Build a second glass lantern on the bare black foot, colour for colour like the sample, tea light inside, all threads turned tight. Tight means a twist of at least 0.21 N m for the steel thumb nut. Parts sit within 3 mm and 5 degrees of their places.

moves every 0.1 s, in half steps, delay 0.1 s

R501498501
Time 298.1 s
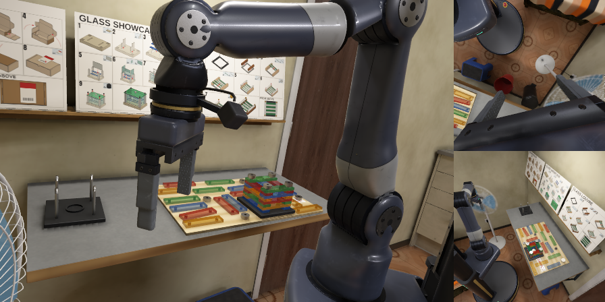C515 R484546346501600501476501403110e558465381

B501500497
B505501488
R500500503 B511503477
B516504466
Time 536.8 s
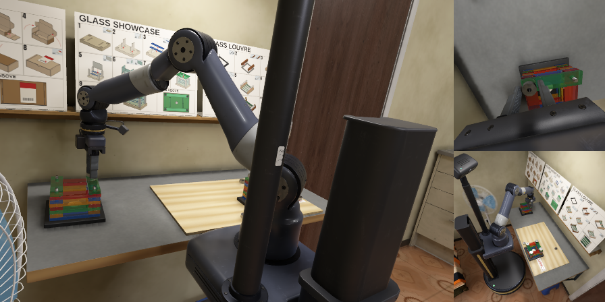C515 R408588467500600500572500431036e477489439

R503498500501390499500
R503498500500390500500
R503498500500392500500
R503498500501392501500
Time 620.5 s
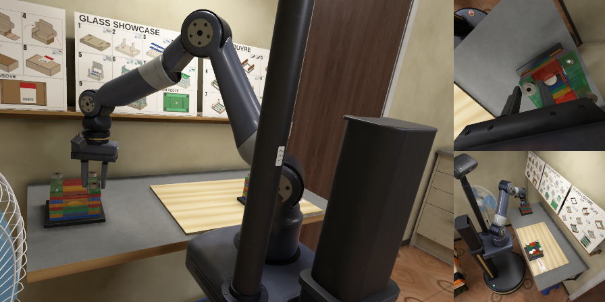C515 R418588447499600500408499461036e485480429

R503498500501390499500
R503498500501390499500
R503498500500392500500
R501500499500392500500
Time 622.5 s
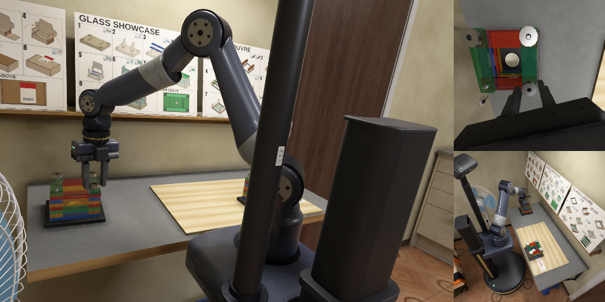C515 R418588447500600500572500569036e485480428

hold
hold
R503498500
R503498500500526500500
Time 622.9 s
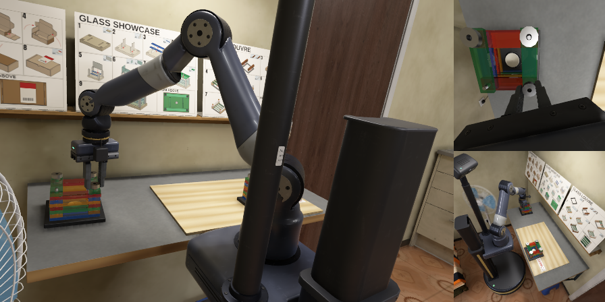C515 R418588447500600500572500569026e485480429

R503498500500570500500
R503498500499600501500
R503498500499608501500
R501498499499610501500
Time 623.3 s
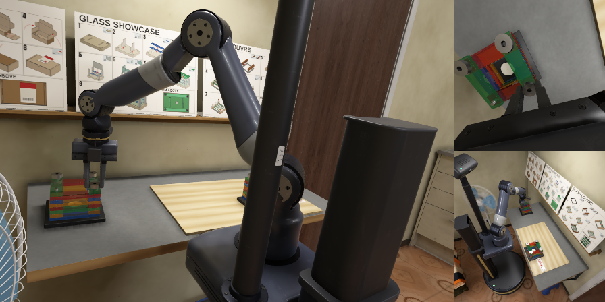C515 R418588447500600500598500521026e485480428

R501498499499610501500
R501498499499608501500
R500498500499608501500
R500498500499608501500
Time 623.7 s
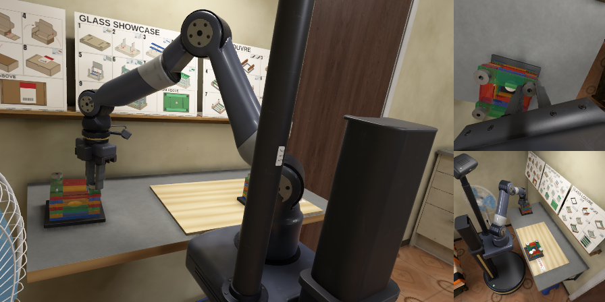C515 R419588447501600501575500434026e485480428

R500498500499608504500
R500498500499610504500
R499498501499610501500
R499498501499608501500
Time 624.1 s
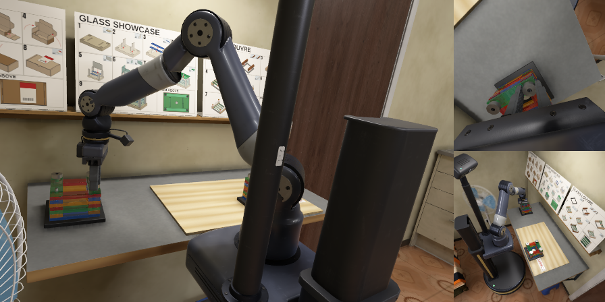C515 R419588446501600500512500401026e485480428

R499498501500610503500
R499498501500610503500
R499498501500608503500
R499498501500610503500
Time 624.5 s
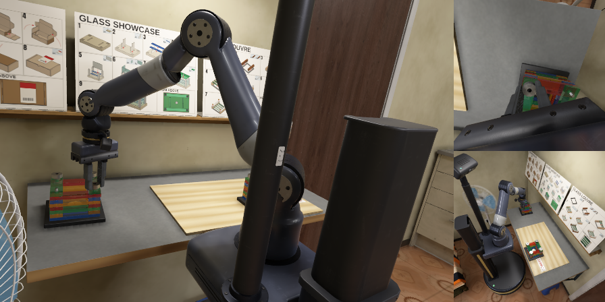C515 R419588446501600500428501431026e485480428

R500498503500608503500
R500498503500608503500
R500498503500610503500
R500498503500608503500
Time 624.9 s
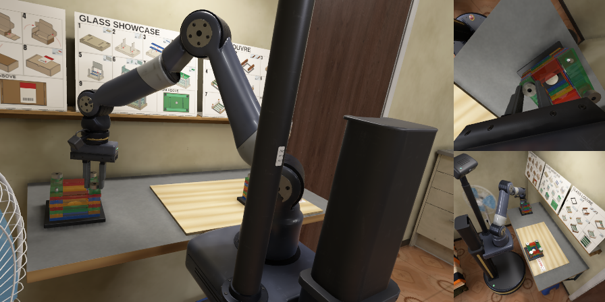C515 R418588446501600500400501506026e485480428

R502498504500610503500
R502498504500610503500
R502498504500610503500
R503498503500608503500
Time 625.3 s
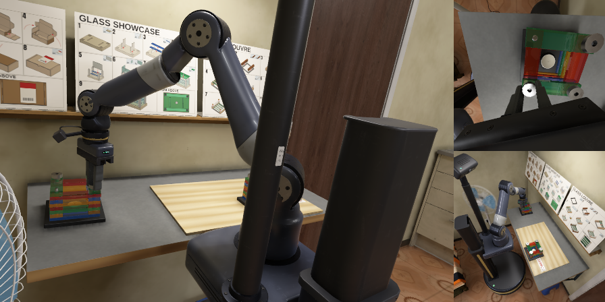C515 R418588446501600500438501578026e485480429

R503498503501608501500
R503498503501584501500
R503498503501540501500
R503498503500510500500
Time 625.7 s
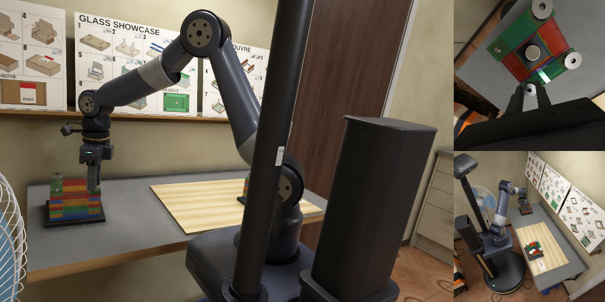C515 R418588446500600500491500600026e485480429

hold
hold
R503498500500500500500
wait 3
R503498500500500500510
hold
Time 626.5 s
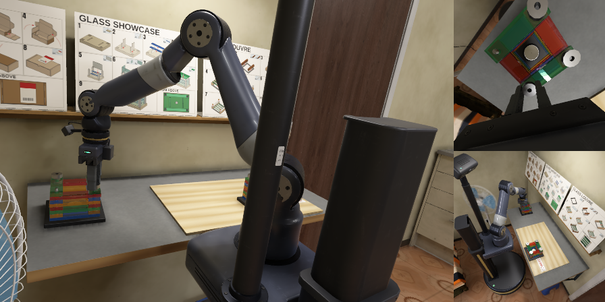C515 R418588446500600500493500600026e485480428

R503498503500498500500
hold
R503498500501482501500
R501498499501440501500
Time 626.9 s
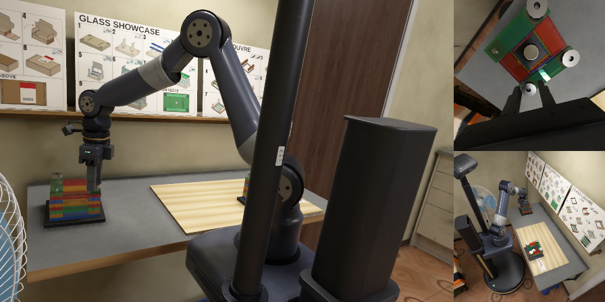C515 R418588447500600500490500600036e485480429

R503498500500406500500
R503500500501392499500
R503498500501392499500
R503498500500392500500
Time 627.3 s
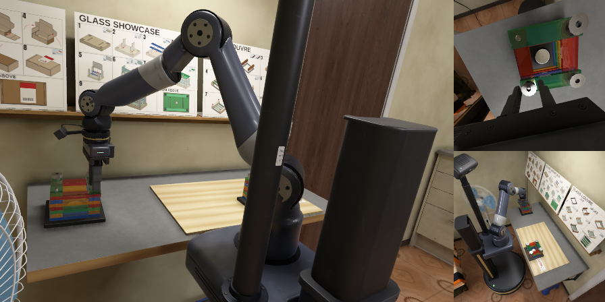C515 R418588447500600500429500570036e485480428

R501498501500390500500
R503498500500390500500
R501500499500392500500
R503498500501392501500
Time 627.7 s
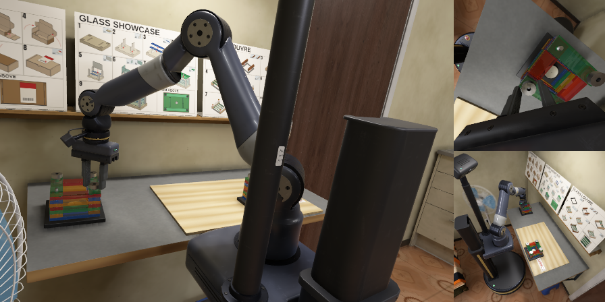C515 R418588447500600500400500505036e485480429

R501498501501392501500
R503498500501392499500
R503500500501392499500
R503498500500392500500
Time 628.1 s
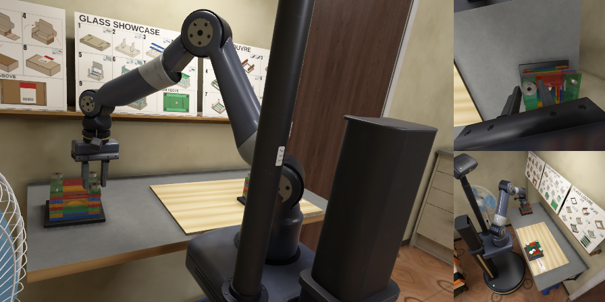C515 R418588447500600500436500423036e485480428

R503498500500390500500
R501498501503390500500
R500498500503390500500
R501498499500392500500
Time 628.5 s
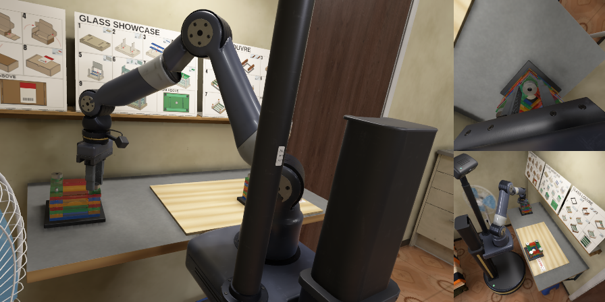C515 R418588447500600500514500401036e485480428

R503498500500392500500
R503500500501390499500
R503498500503392500500
R503498500501390501500
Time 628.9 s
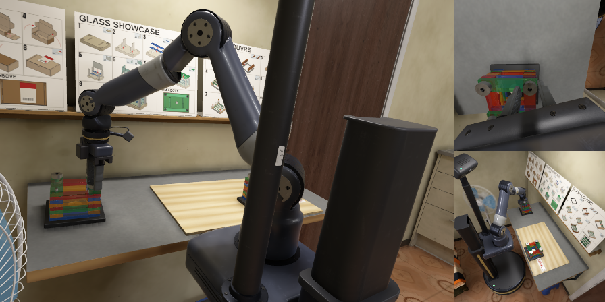C515 R418588447500600500576500435036e485480428

R501498501500392500500
R501500501501392499500
R503498500500390500500
R503498500500392500500
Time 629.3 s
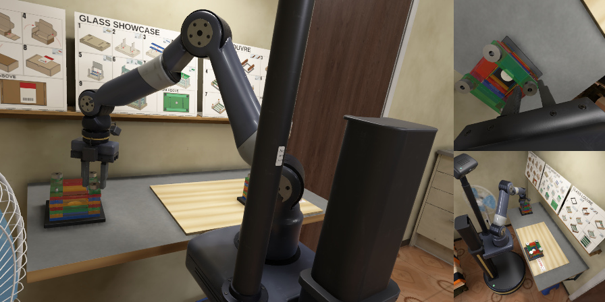C515 R418588447500600500599500513036e485480428

R503498500501408501500
R501498499501450501500
hold
hold
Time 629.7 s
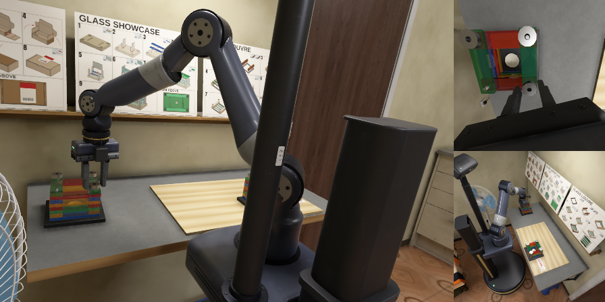C515 R418588447500600500572500569036e485480428

R501500501500502500481
hold
R503500500500500500500
hold
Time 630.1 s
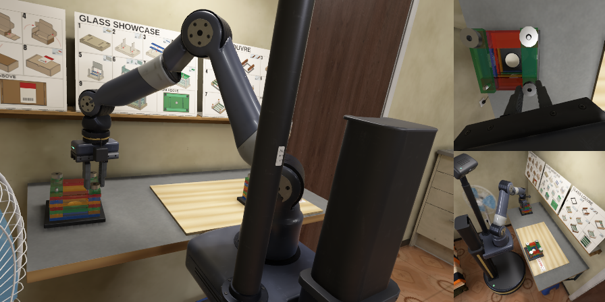C515 R418588447500600500572500569026e485480428

R503498500500516500500
R503498500500560500500
R503498500499594501500
R503498500499608501500
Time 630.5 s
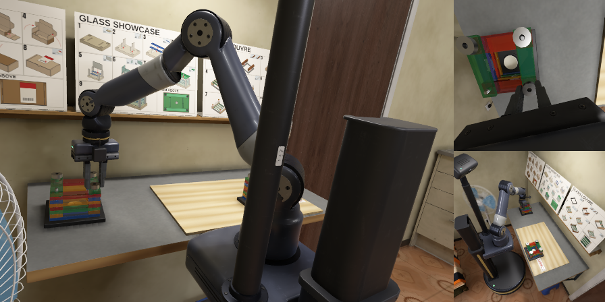C515 R418588447500600501590500544026e485480428

R501498499499608501500
R501498499499610501500
R501498499497610503500
R500498500497608503500
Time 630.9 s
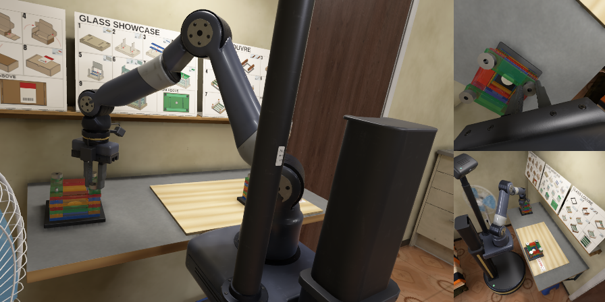C515 R418588447501600501593500464026e485480428

R500498500497610503500
R500498500499610501500
R500498500499610501500
R500498500500608503500
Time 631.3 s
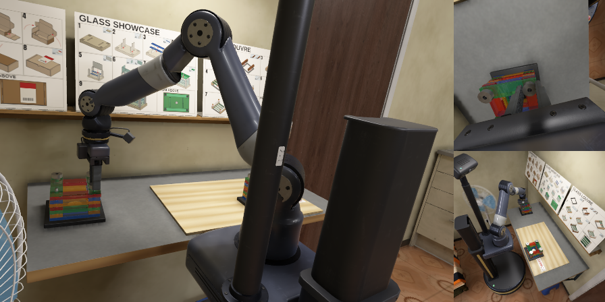C515 R419588447501600500546500411026e485480428

R499498501500608503500
R499498501500610503500
R499498501500608503500
R499498501500610503500
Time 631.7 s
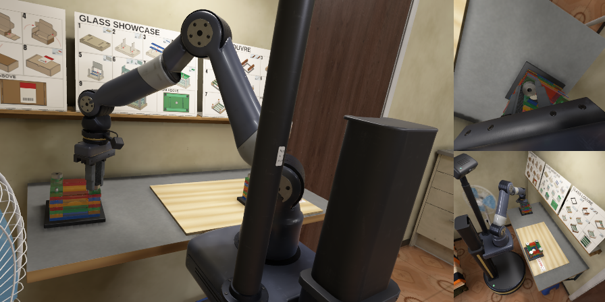C515 R419588446501600500457501410026e485480428

R499498501500600503500
R500498503500572503500
R503498500500482500500
hold
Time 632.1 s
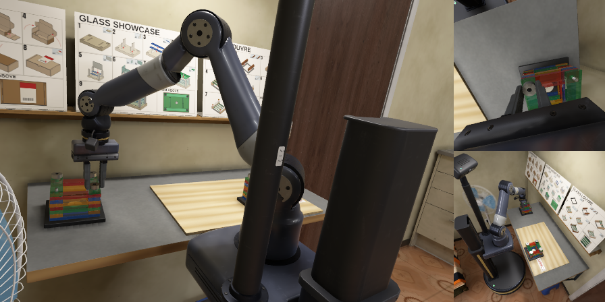C515 R418588446501600500414501449026e485480428

hold
hold
hold
R503498500500498500512
hold
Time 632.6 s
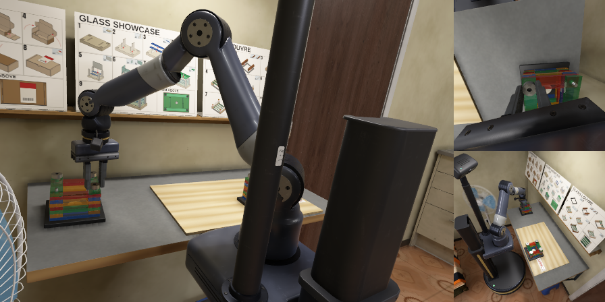C515 R418588446501600500424501435026e485480428

hold
hold
hold
hold
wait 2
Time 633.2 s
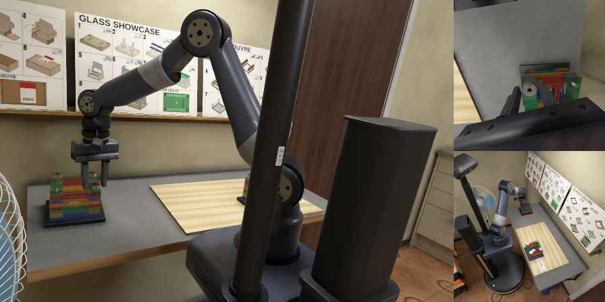C515 R419588446501600500425501434038e485480428

R503500503
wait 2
R503496500
R507482501
R516470507500498500500
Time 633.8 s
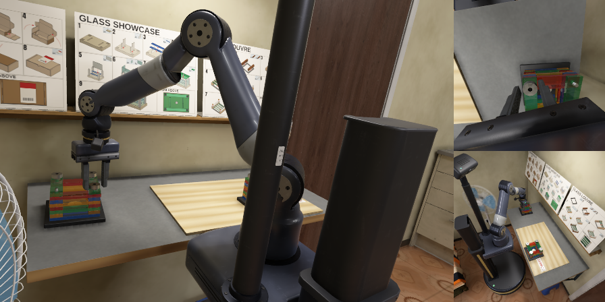C515 R419588447501600500425501434038e486479428

R545468520500494500500
R572472534500488500505
R589474542500480500500
R595478545500476500500
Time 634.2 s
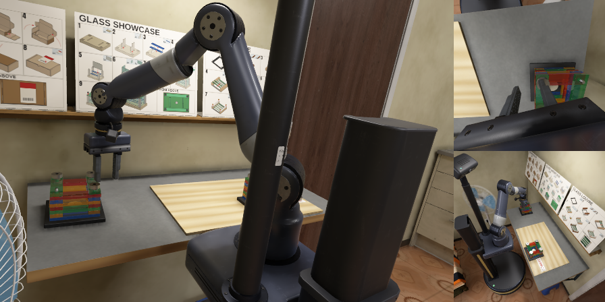C515 R430581452501600500430501429043e497473429

R599482546500476500500
R601484548501476499500
R602484549501476499500
R599486549501476499500
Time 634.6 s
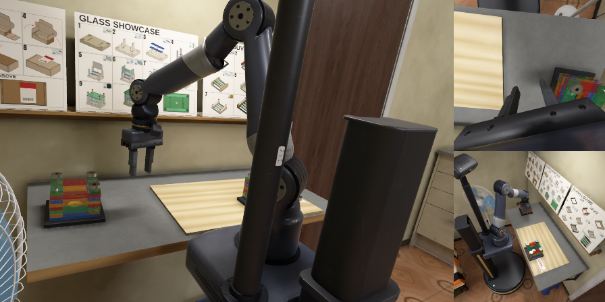C515 R451577462500600500444500417043e513467429

R601486550501474499500
R601488548501474499500
R602490549501474499500
R601490550501476499500
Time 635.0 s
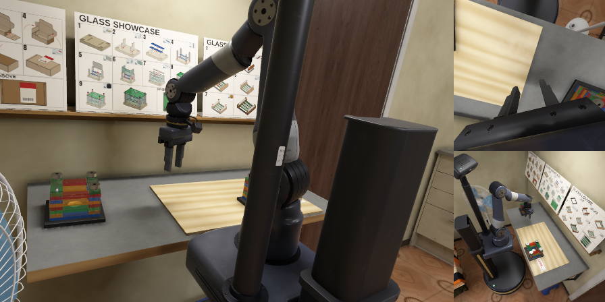C515 R470575471500600500459500409043e522465427

R601492550501476499500
R601492548501474499500
R601494548500474497500
R599496549500476497500
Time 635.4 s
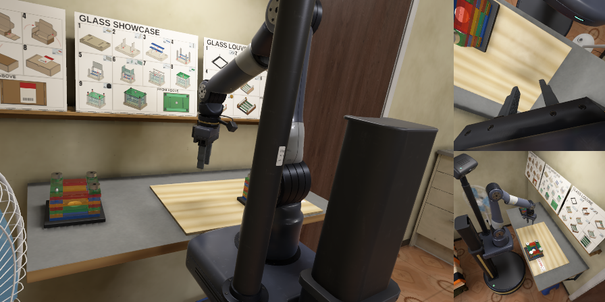C515 R495573482499600500480500402043e531463424

R601498550501476499500
R601498550501476499500
R601500550501474499500
R601502550503474497500
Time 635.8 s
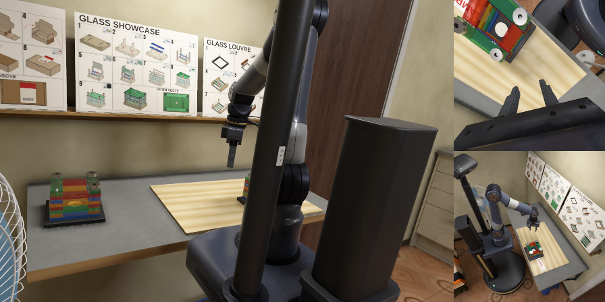C515 R517573493499600500498500400043e534463427

R602502552501474496500
R601504550500476497500
R601508550501476499500
R602512549501474499500
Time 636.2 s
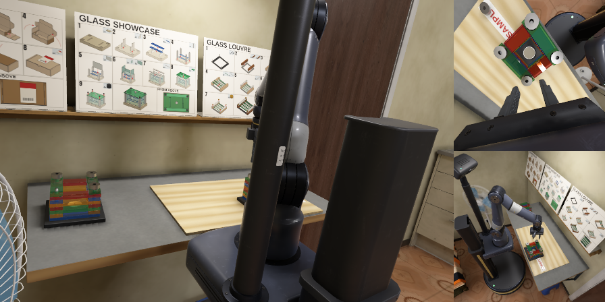C515 R539573503499600500517500401043e538465436

R602516549500474497500
R601520550500476497500
R599526549500476497500
R596532546501476499500
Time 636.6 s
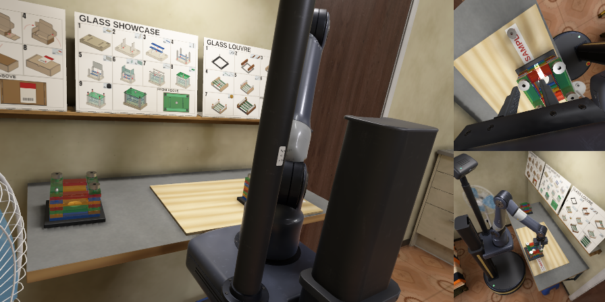C515 R561577513499600500536500407043e546469448

R592542545501478499500
R585552544500480497500
R569570537500484497500
R552582527501492499500
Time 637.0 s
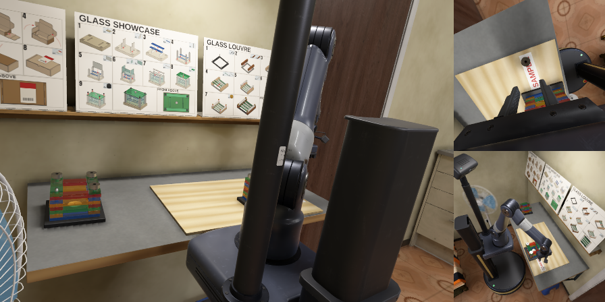C515 R578586521499600500549500413043e554475459

R527572515
R509552505
R500528500
hold
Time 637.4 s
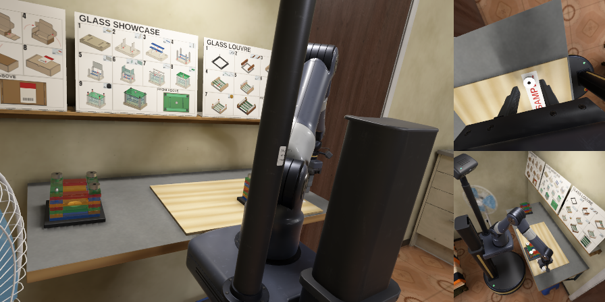C515 R585601525500600500552500415043e560484469

hold
hold
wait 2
R497500500
hold
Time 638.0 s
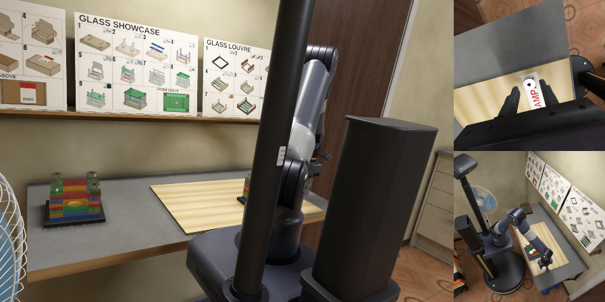C515 R585602525500600500552500415043e560484469

hold
hold
R497508497
R496520496
R496528496
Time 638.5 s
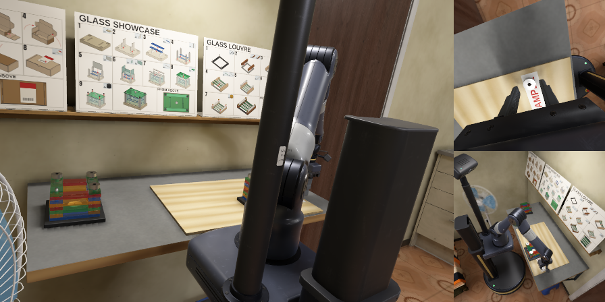C515 R584603525500600500552500415043e560484469

R499530499
R500522500
R500510500
hold
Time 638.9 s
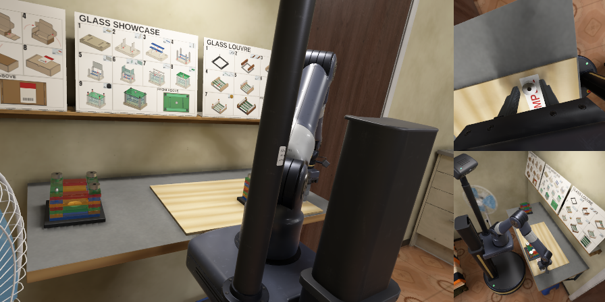C515 R584609525500600500552500415043e561487472

hold
R499500499500500500475
hold
hold
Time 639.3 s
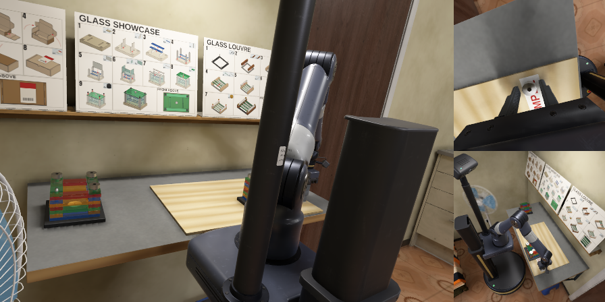C515 R584609525500600500552500415037e561487472

hold
hold
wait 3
R500480497
R500456497
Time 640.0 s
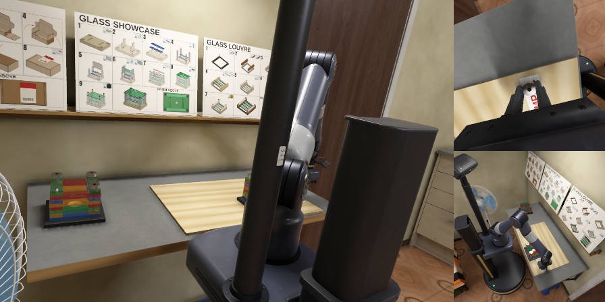C515 R584608525500600500552500415026e561486472

R496430496
R487412493500498500500
R468408484500494500500
R450414475500490500500
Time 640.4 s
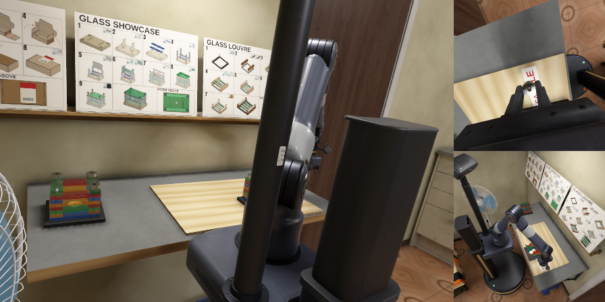C515 R582593524500600500553500415026e558480465

R432428467499482501500
R424442462499476501500
R417454458500472500500
R411462455500470500500
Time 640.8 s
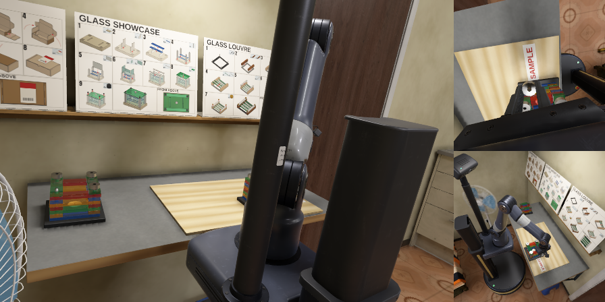C515 R567578516500600500565500424026e548471452

R408470455499470501500
R408476455499468501500
R405480455499468501500
R404484454499468501500
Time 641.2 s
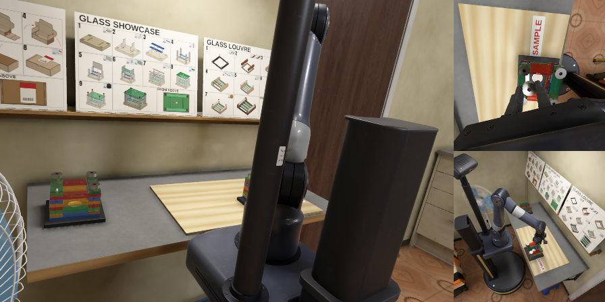C515 R547572507500600500581500441026e540466438

R405488452499468501500
R406490454500468500500
R404492454500468500500
R404496454499468501500
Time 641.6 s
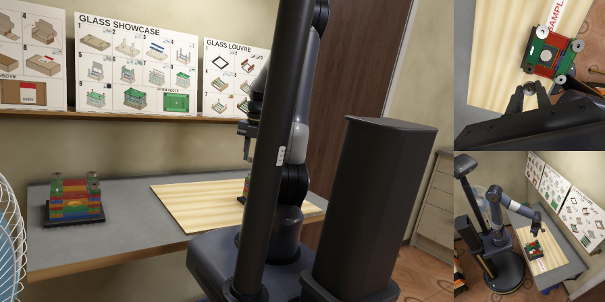C515 R523569495501600500594499466026e535463426

R404498454500468503500
R404498454500466503500
R405500455499468501500
R404502454499468501500
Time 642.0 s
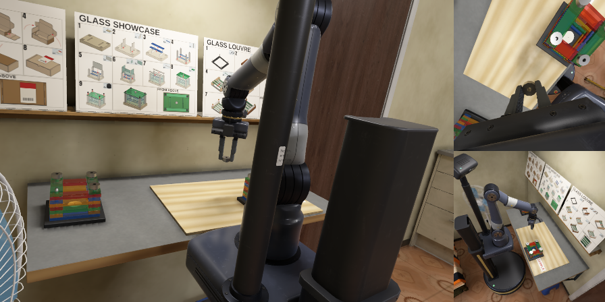C515 R502568485501600500599499490026e533463422

R404504454499468501500
R405504455499468501500
R402506455499468501500
R402506455500468503500
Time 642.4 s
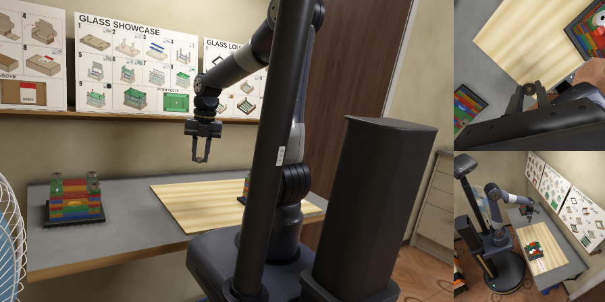C515 R481569475501600500599499514026e529463424

R405508455500468503500
R404510454499466501500
R404510454499468501500
R404512454499468501500
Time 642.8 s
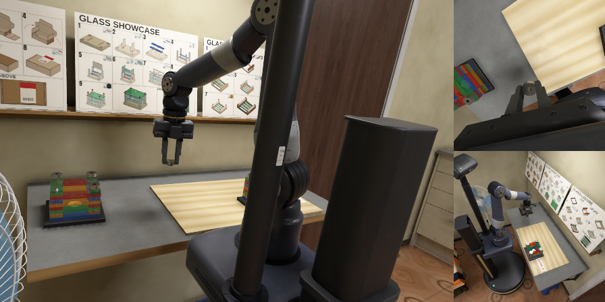C515 R460571465501600500592499538026e519465427

R405512455499468501500
R402514455499468501500
R405514455499468501500
R405516455500468503500
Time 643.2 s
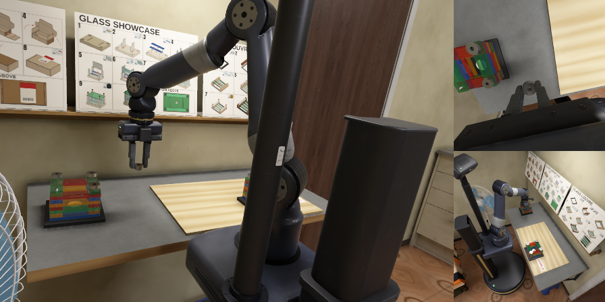C515 R439574455501600500580499559026e505469428

R405516455500468503500
R406516454499468501500
R406518454499468501500
R409520456499470501500
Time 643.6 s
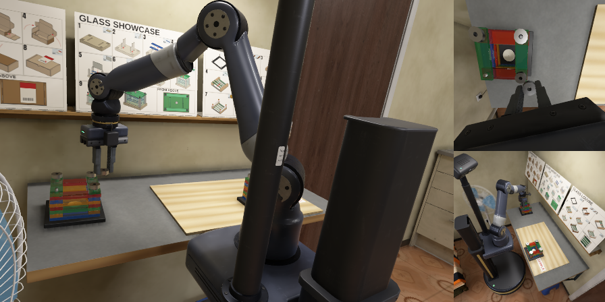C515 R421577447501600500566500575026e493474427

R411522458500470503500
R417522460501472501500
R437516468500482500500
R458512477
